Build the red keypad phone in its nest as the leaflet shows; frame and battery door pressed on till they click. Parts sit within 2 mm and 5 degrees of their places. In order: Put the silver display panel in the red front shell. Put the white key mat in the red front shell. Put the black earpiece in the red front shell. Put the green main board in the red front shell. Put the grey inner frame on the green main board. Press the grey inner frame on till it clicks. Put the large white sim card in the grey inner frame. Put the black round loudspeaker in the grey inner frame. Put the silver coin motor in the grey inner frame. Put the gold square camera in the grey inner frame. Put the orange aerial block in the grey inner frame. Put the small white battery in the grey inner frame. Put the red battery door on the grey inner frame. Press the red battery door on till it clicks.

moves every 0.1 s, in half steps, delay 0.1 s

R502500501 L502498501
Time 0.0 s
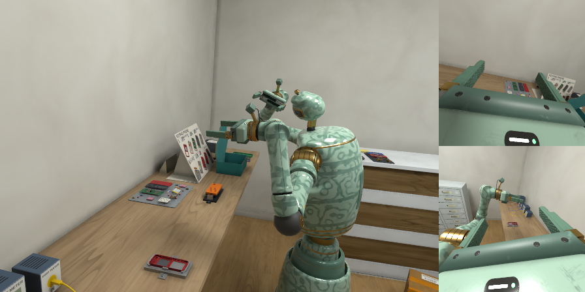C514 R552529573454507411416463540110e571570678 L499547506409507542540484590110e563612463

R502496499 L502496499
R504486499e506484500 L502486499e502488499
R505472497e512472502 L504472499e505476497
R507462498e516462501 L506462500e509464498
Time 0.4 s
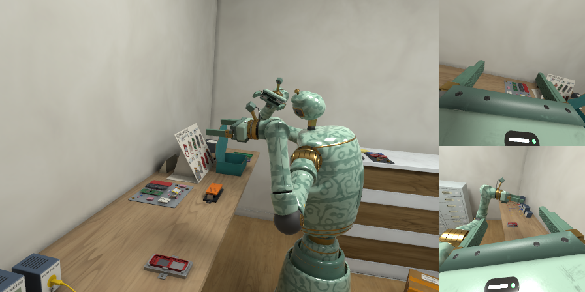C514 R553525573454507411416463540110e572567678 L500544505409507542540484590110e563609463

R504456499e518456501 L504454499499500502500e509456497
R502448501501500502500e519450499 L502446499e508446494
R502446501e518450497 L502446501e507444492
R502452501500500500500e515456498 L502452501e506450493
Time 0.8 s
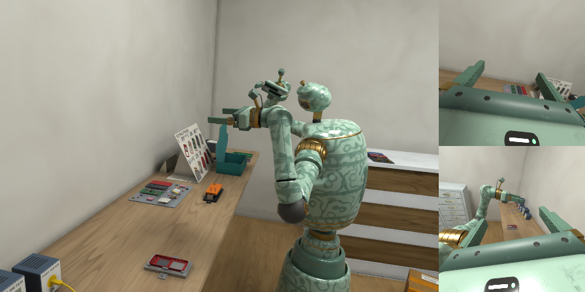C514 R554514573455507411417461540110e576556677 L500533505409506542541484590110e565597462

R500462500e515464500 L500462500e507460496
R500462500e515464500 L500462500e507460498
R500458500e515462498 L500460500e507458496
R500460500e513464500 L502460499e507458496
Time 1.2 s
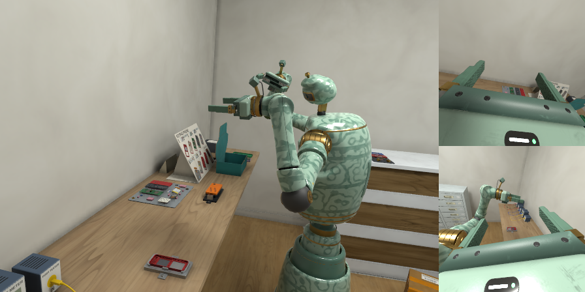C514 R553505573455507411417462540110e579548677 L500524505409506542541484590110e567588461

R500464500e513466500 L502464501e507462498
R500460500e513462500 L500460500e507458498
R500458500e513460500 L500458500e507456498
R502460501e513462500 L502460501e507456498
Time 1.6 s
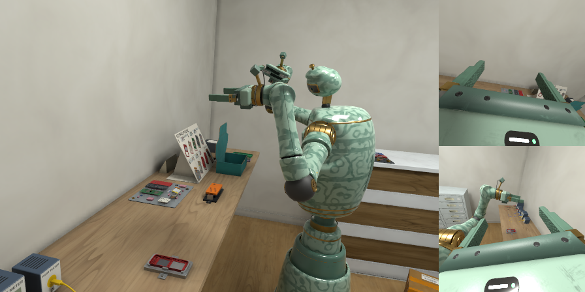C514 R553497573455507411417462540110e582539677 L500515505409506542541484590110e568579460

R499458502e513460500 L500458500e505454497
R498460501e513462500 L498460501e505456497
R498462501e512462502 L499462502e505458497
R499464502e510464501 L500466500501500498500e504462499
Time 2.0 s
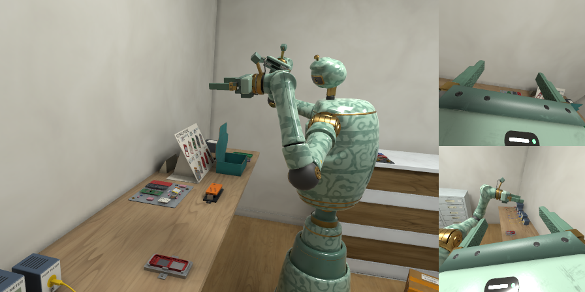C514 R553488573455507411417462540110e585531677 L500507505409506542541484590110e569569459

R499472502498500499500e510470503 L500474500e506470502
R499486502 L499486502e506484502
L499496502e501496502
hold
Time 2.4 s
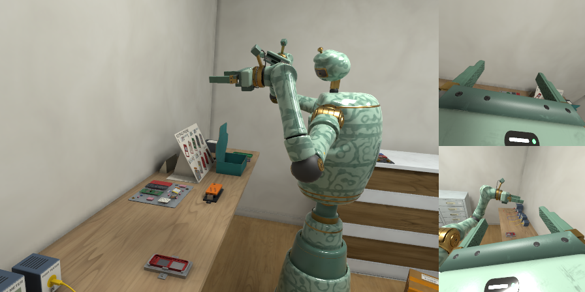C514 R553485573455506411416462540110e587527677 L500503506410507542541484590110e570565460

hold
hold
hold
B501501501
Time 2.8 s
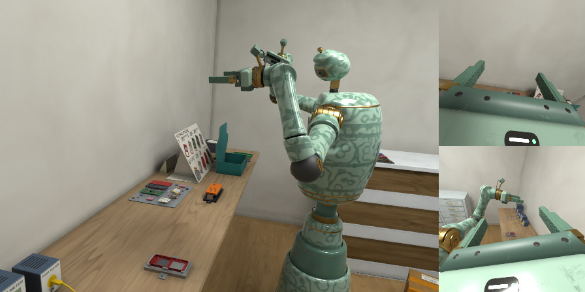C514 R552484573455506411416462540110e586527677 L499503506410507542541484590110e570565460

R500498500 B503505506
B506511514
B510518522
B514524529
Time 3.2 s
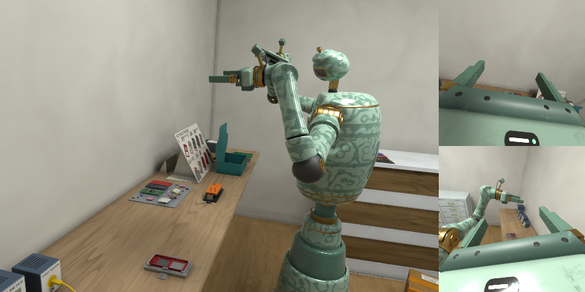C514 R549484567458506409415462537110e578527672 L499503497408507538537484592110e571565454

B517529536
B520534542
B522538547
B524542552
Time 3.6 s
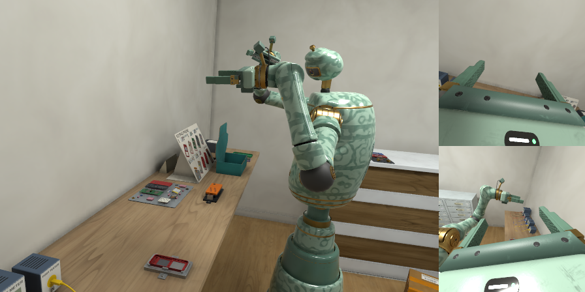C514 R537484546470506405411462526110e553527653 L496503470404507527525484595110e573565436

B525546556
B526549559
B527550561
B528551563
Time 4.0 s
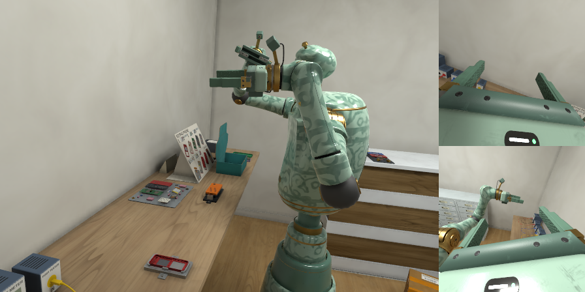C514 R525484512487506401408462509110e523527621 L499503430401507509508484598110e581565411

B528551563
B528551562
B527549560
B526547557
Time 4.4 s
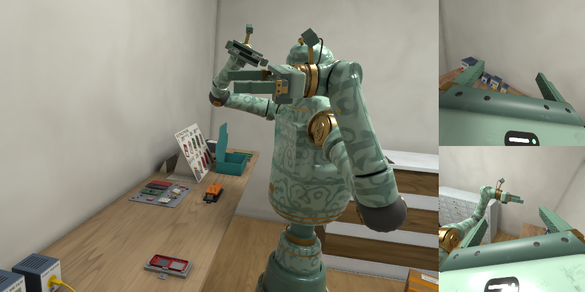C514 R520484474507506400408463492110e497527581 L509503389401507490489484598110e594565386

B524544553
B522540548
B520535543
B517530538
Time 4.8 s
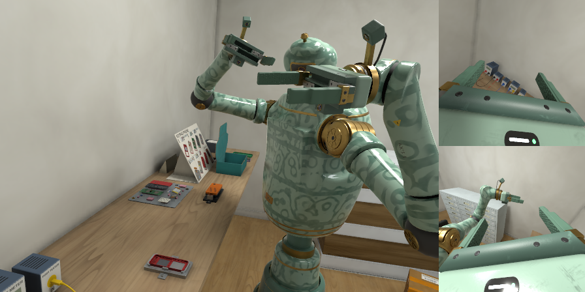C514 R521484444521506403410462478110e482527547 L524503358403507475474484595110e607565368

B514525531
B511519524
B508513516
B505507509
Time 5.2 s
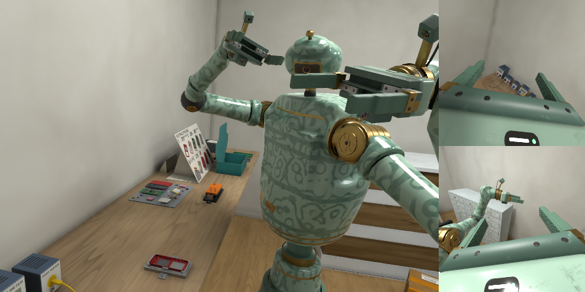C514 R524484429529506404412462471110e476527528 L533503344406507468467484593110e615565360

hold
hold
hold
hold
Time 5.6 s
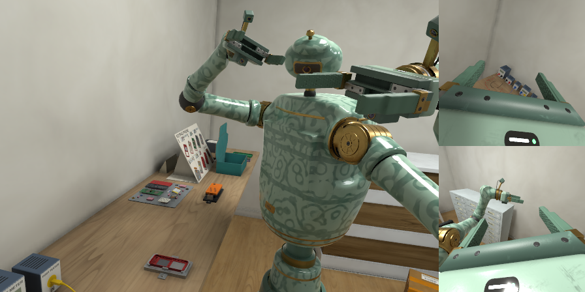C514 R524484429529506405412462471110e476527527 L533503344406507467466484593110e616565360

hold
hold
hold
E498500
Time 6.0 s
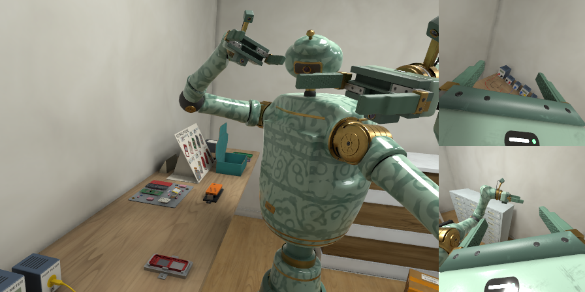C514 R524484429529506405412462471110e476527527 L533503343406507467466484593110e616565360

E485503
E460509
E428516
E397523
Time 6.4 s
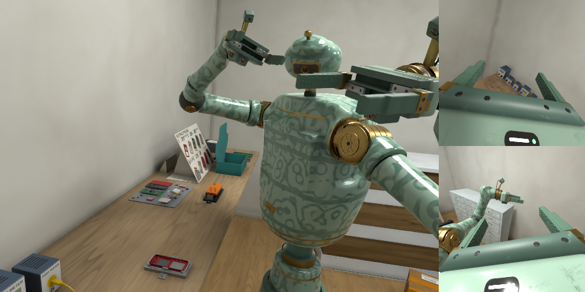C514 R524484429529506405412462471110e476527527 L533503343406507467466484593110e616565360

E372528
E355532
E348533
E353532
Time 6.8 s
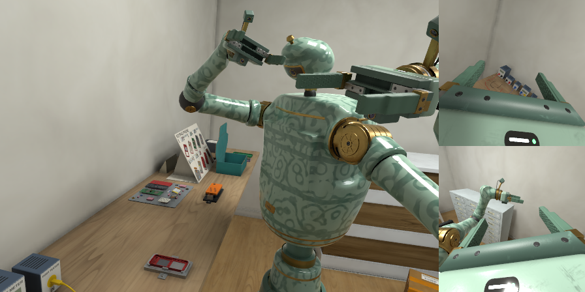C514 R524484429529506405412462471110e476527527 L533503343406507467466484593110e616565360

E367529
E391524
E422517
hold
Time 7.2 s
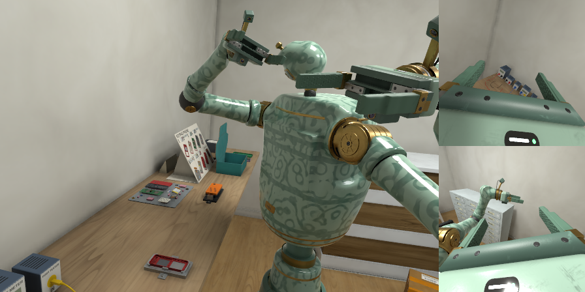C514 R524484429529506405412462471110e476527527 L533503343406507467466484593110e616565360

hold
hold
hold
hold
hold
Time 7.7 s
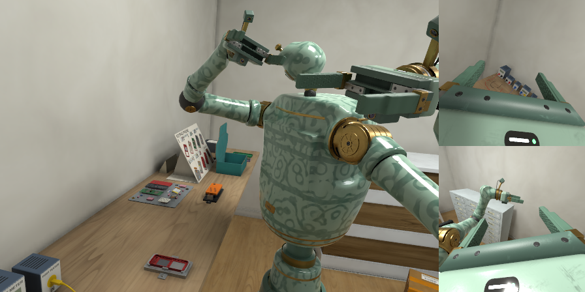C514 R524484429529506405412462471110e476527527 L533503343406507467466484593110e616565360

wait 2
R499500502501500498500
R497504505502498493500
R494506508502496485500
R489508511503494479500e496526507
R485510514503490472500e494530516
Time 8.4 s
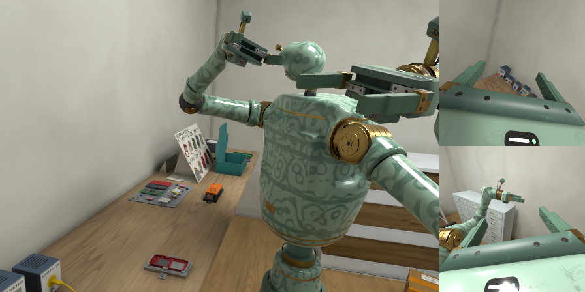C514 R523485430532505405410470468110e475530528 L533503343406507467466484593110e616565360

R482514517505490465500e493538520
R477516523508488459500e495548520
R472516526506486451500e497556526
R467516530506486445500e498562532
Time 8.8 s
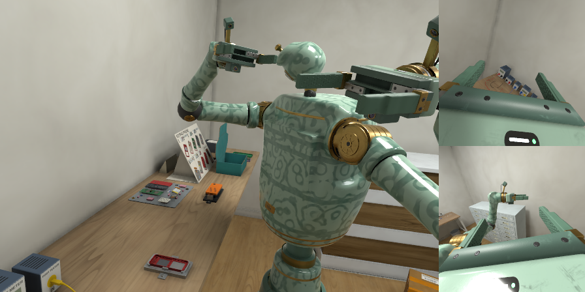C514 R518489434540499409409498460110e474541533 L533503343406507467466484593110e616565360

R460516536506484438500e502568532
R452518538507484432500e507574535
R444520540505484426500e513578540
R435524544506484420500e519580547
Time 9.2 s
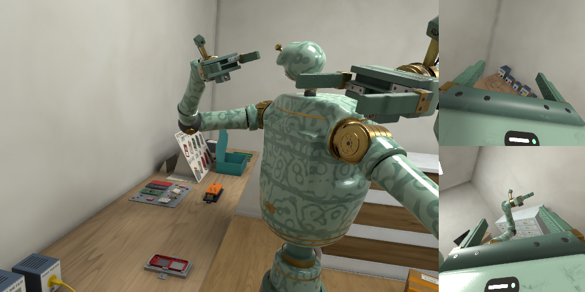C514 R508493442546481413424543451110e475557542 L533503343406507467466484593110e616565360

R422528550504484416500e526580551
R413536552505486410500e533580555
R402546553503488404500e543578559
R395558555502488400500e550574563
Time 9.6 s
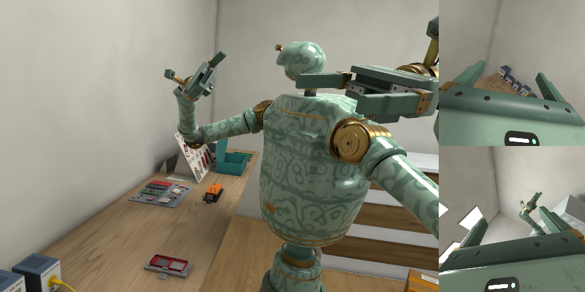C514 R490501453534456417473580447110e483574554 L533503343406507467466484593110e616565360

R387574559502490398500e557568567
R384596562501492394500e565560572
R385616566500494392500e570552575
R394634568502496390500e574542575
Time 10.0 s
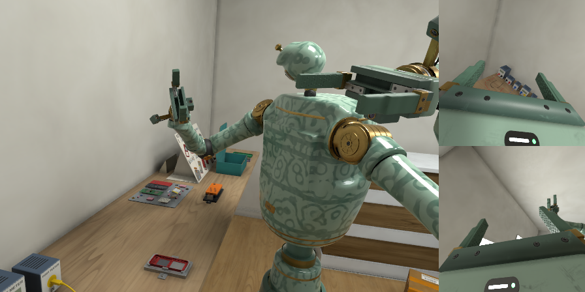C514 R465519466498444417542574448110e496587570 L533503343406507467467484593110e616565360

R405654571501498388500e578530574
R421670575501502386500e578516574
R434682580503508387500
R446690585506514391500
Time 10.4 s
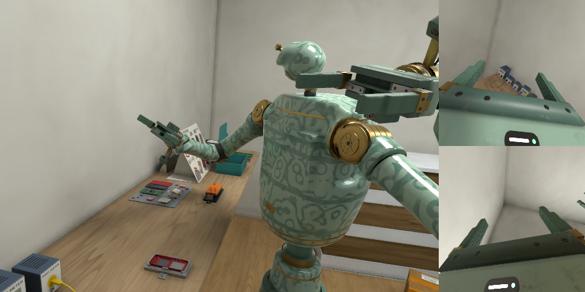C514 R446554483456465417584516449110e513591587 L533503343406507467467484593110e616565360

R451692594511522394500e553482558
R456686605521530399500e536474548
R462668614530532409500e519470539
R470640620533532421500e506470530
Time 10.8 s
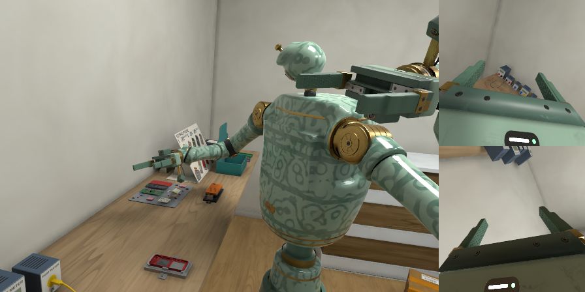C514 R436595505434518428563462432110e521585598 L533503343406507467467484593110e616565360

R480612619533530431500e497470521
R492588618533528439500e492472517
R504566615533526444500e490472515
R515548610530524449500e489474513
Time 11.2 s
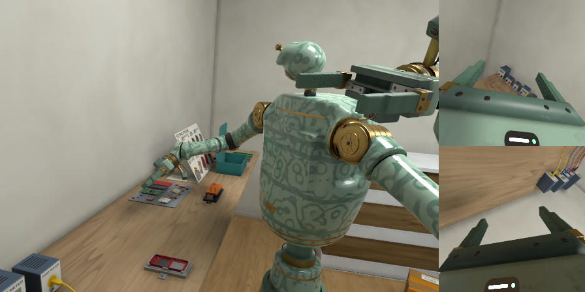C514 R433619531442566452524457413110e521579603 L533503343406507467466484593110e616565360

R521532602529520453500e489474511
R528520596525516456500e490474509
R533508591522514459500e492476508
R536500581521512461500e492478508
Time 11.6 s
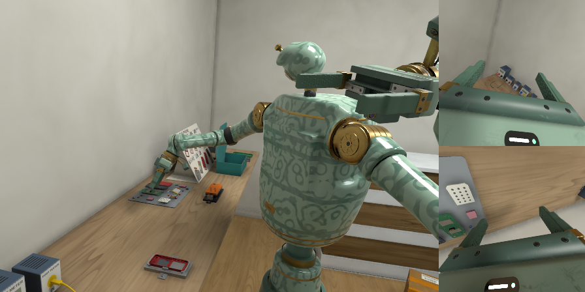C514 R438625553464590474498471404110e519573606 L533503343406507467466484593110e616565360

R534494574520510466500e489478507
R533488568516506469500e491480506
R531482560516504473500e493482504
R527480553515504477500e493484504
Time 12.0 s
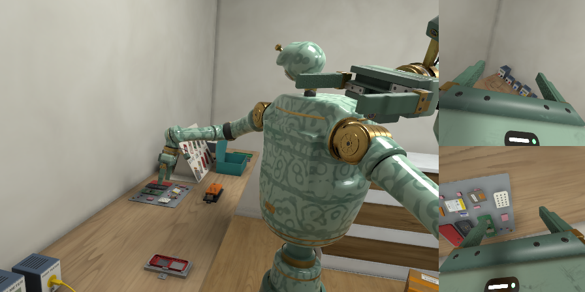C514 R446624568487598487486486402110e518569607 L533503343406507467466484593110e616565360

R523480546511502480500e493484504
R520480538510500483500e495486503
R515482533508500485500e494488502
R514484527505500488500e496492501
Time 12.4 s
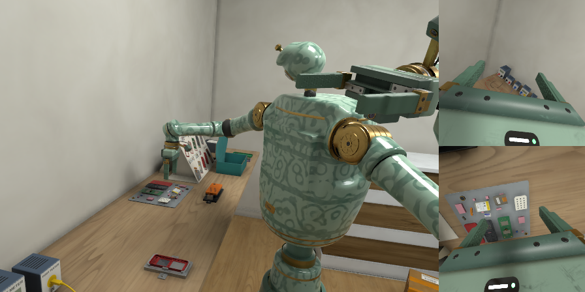C514 R451620576500600495483495402110e518566608 L533503343406507467466484593110e616565360

R511488520504500493500e499494502
R508492514505500495500e498496501
hold
R501498502
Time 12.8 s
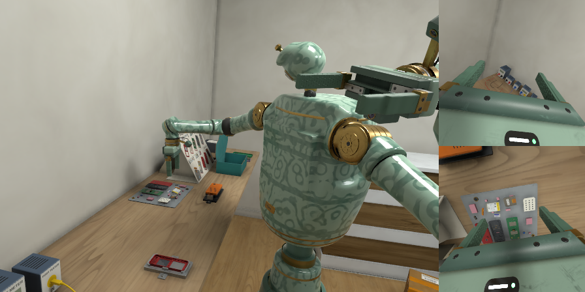C514 R453617581506600499483500401110e517564609 L533503343406507467466484593110e616565360

hold
hold
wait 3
R501518502498500494488
R501540502497502490465
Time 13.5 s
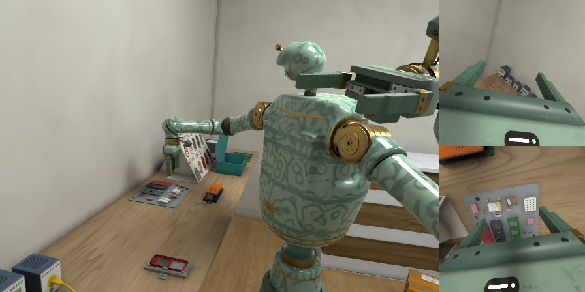C514 R454619582508600499483500401098e517565608 L533503343406507467466484593110e616565360

R499562502496502486500
R497576505495502483481
R497582505497502480500e474556451
R499578504497500482497e476552448
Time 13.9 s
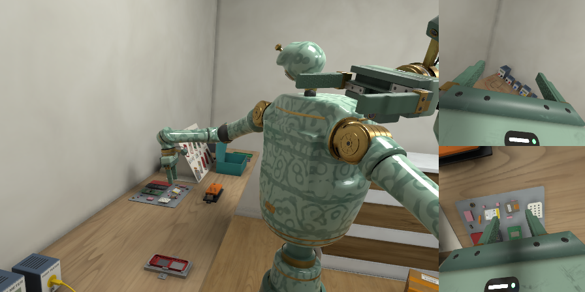C514 R453635583521598495481499402056e512576600 L533503343406507467466484593110e616565360

R501560502497500490500
R500540500499500496500
R500520500
hold
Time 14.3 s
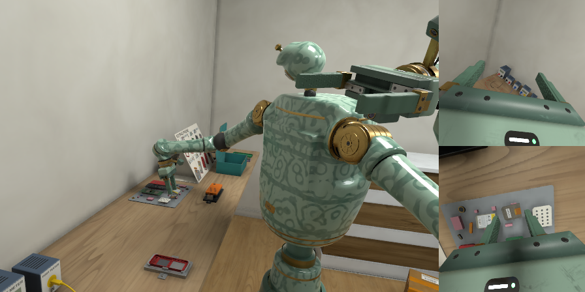C514 R453644583527596494481499402053e510581594 L533503343406507467466484593110e616565360

hold
hold
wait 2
R504510499502500501500
R508520500503500503500
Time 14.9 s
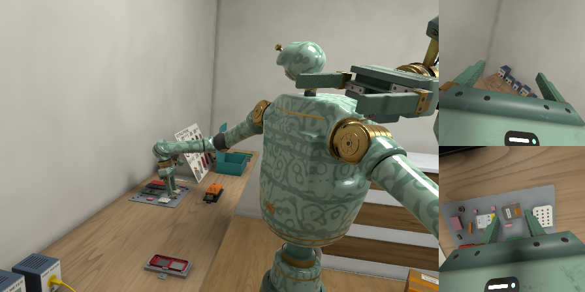C514 R453645583526596495481500402053e510581594 L533503343406507467466484593110e616565360

R508522498
R506518498
hold
hold
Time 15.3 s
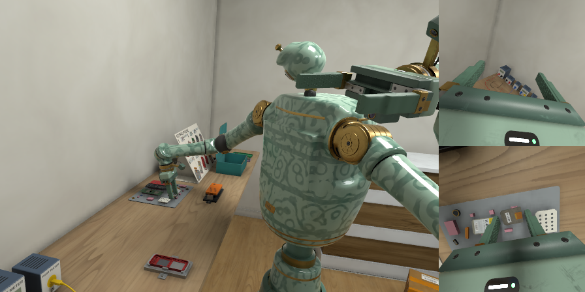C514 R455649582525597495481500402053e512583594 L533503343406507467466484593110e616565360

hold
R500500500500500500488
hold
hold
hold
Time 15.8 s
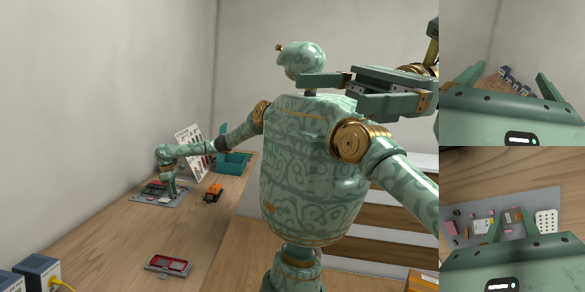C514 R455649582525597495481500402043e511583594 L533503343406507467466484593110e616565360

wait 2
R496478501
R492456500500496500500
R495446483501484502500
R502448460499474504500
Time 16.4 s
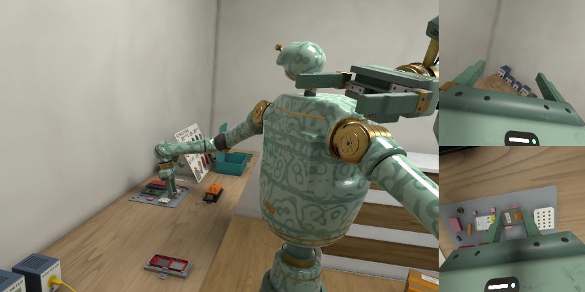C514 R454643582525597496484500401043e511580596 L533503343406507467466484593110e616565360

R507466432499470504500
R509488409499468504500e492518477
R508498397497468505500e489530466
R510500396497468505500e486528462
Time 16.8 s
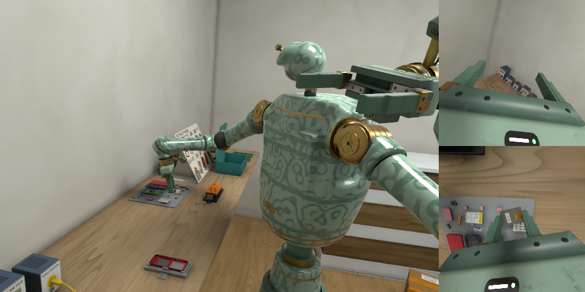C514 R455637566522598501508500400043e509582592 L533503343406507467466484593110e616565360

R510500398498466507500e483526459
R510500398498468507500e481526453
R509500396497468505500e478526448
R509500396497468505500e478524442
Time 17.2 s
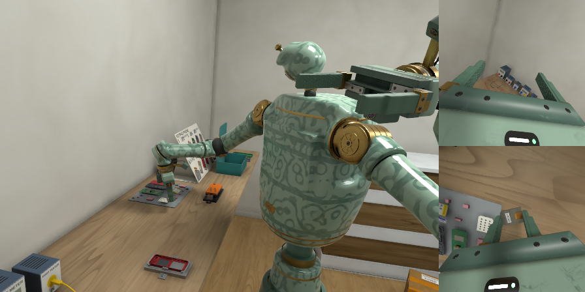C514 R457638543516599505532499405043e505588582 L533503343406507467466484593110e616565360

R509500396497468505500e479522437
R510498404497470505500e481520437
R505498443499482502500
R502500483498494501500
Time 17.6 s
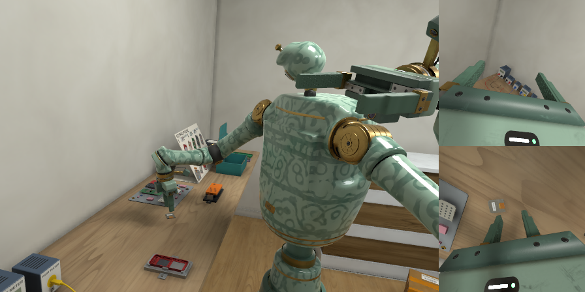C514 R459638521512599507553499415041e501592570 L533503343406507467466484593110e616565360

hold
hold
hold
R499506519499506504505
